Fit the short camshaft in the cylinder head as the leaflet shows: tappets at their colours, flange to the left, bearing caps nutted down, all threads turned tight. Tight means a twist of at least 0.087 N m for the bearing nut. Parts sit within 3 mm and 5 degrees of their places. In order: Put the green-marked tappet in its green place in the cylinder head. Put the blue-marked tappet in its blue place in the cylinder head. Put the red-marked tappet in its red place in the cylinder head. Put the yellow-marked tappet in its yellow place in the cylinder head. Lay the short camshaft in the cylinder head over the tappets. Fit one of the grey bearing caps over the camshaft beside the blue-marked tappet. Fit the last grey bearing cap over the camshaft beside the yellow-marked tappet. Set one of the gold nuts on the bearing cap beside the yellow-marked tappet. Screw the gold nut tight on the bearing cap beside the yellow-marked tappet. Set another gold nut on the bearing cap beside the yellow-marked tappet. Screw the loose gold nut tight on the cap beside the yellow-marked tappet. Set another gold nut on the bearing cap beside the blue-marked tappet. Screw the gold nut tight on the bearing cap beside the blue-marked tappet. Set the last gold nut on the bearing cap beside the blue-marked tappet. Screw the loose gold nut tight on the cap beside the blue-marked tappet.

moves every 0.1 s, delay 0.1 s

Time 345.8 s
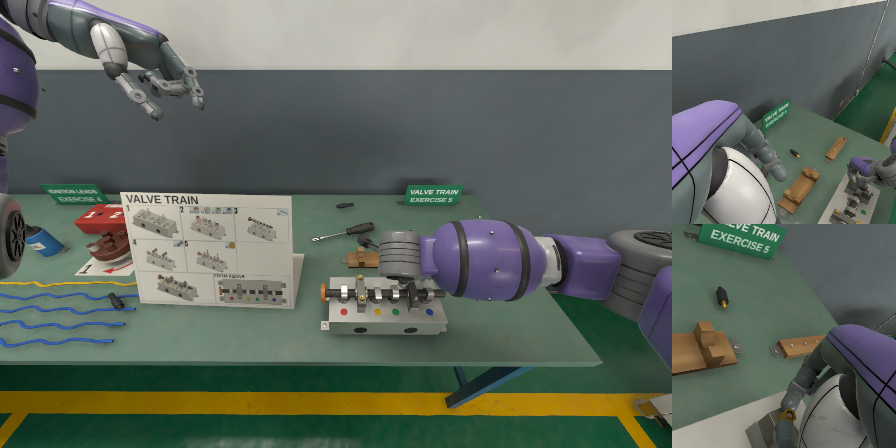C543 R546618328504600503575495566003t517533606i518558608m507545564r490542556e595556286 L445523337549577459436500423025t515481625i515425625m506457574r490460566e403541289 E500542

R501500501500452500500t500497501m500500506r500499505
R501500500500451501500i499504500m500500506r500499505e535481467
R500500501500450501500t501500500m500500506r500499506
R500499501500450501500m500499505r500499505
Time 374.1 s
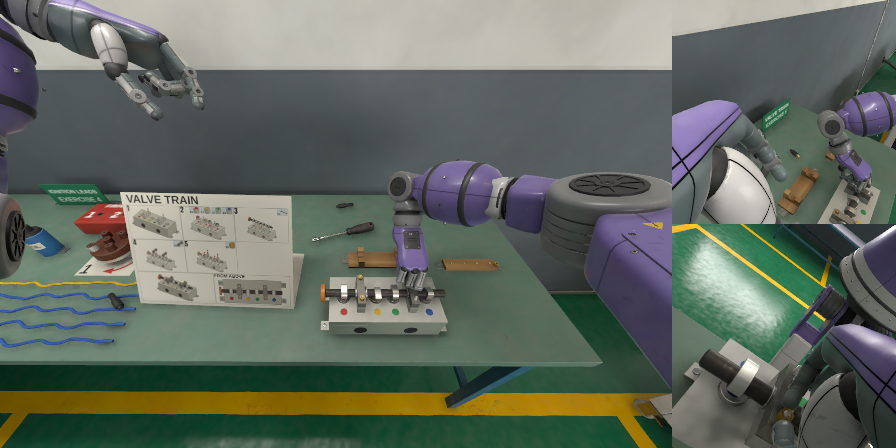C543 R545618328500600495499495400002t517534607i518560608m506543574r490540566e577545300 L445523337549577459436500423025t515481625i515425625m506457574r490460566e403541289 E500542

Rt500502500i500497500
Rt500503500i500500499
Rt501501499i501497498
Rt501504497i501493496m500500497r500500497
Rt501505496i502491496
R500500500500503500500i501493496m500500497r500500497
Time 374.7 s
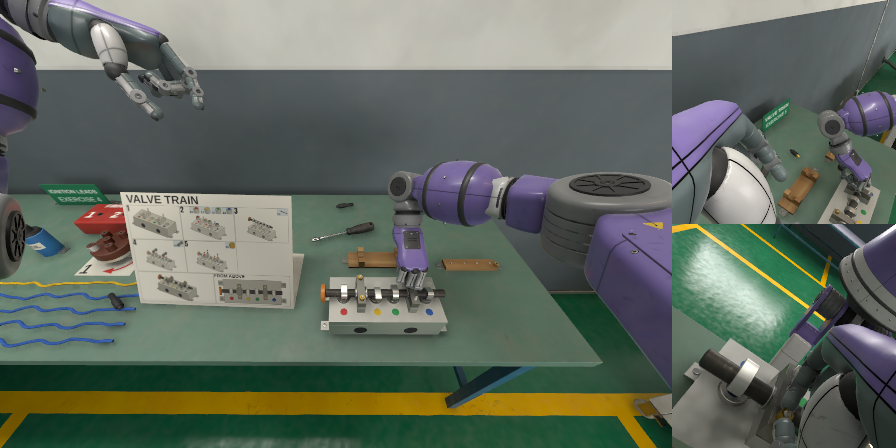C543 R545618328500600495499495400000t517535607i519558608m506543574r490540566e577545300 L445523337549577459436500423025t515481625i515425625m506457574r490460566e403541289 E500542

R500500501501511500500i502493496m500500497r500500497e505498498
R500500501501521500500i501493496m500500497
R501500502500533500500t500503498i501495497m500500497r500500497
R501500502500542500500t500504498i500494497m500500497r500500497e529501486
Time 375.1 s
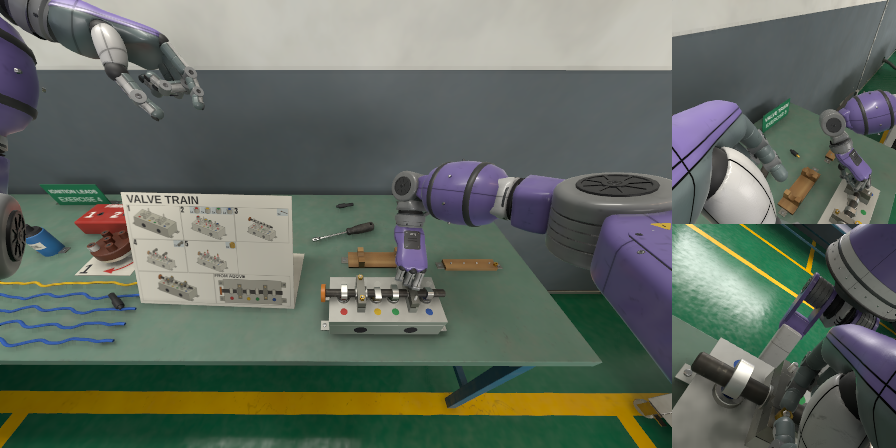C543 R544618328500600496485496401000t518535606i519557608m506543569r490540561e580545299 L445523337549577459436500423025t515481625i515425625m506457574r490460566e403541289 E500542

R501500502500548500500t500505497i501493496m500500497
R501499502500550500500t501506497i502492496m500500497r500501497
R502499502500551501500t501507497e541496471
R502500501500552501500m500501498
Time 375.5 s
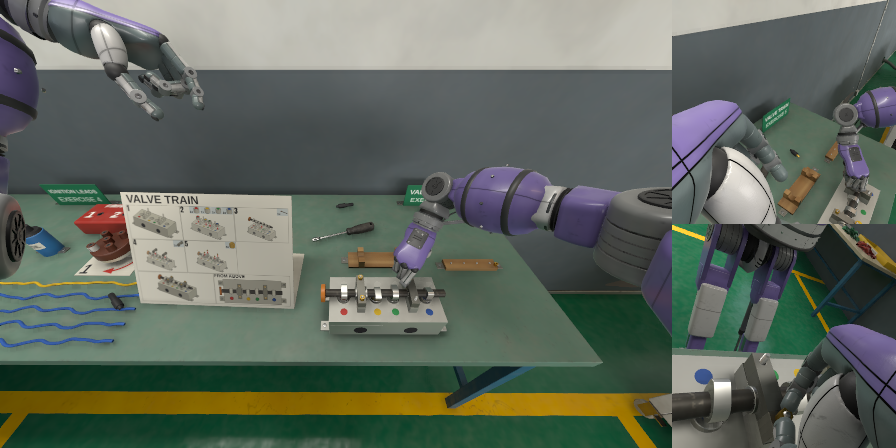C543 R544618329498600497430496429000t518535605i519556607m506543565r490541558e593545291 L445523337549577459436500423025t515481625i515425625m506457574r490460566e403541289 E500542

R502500501500552500500t501508496i501490495r500501499
R502500500500551500500m500501499r500502499e533490467
R502500500501550500500m500501499
R502500500501547500500
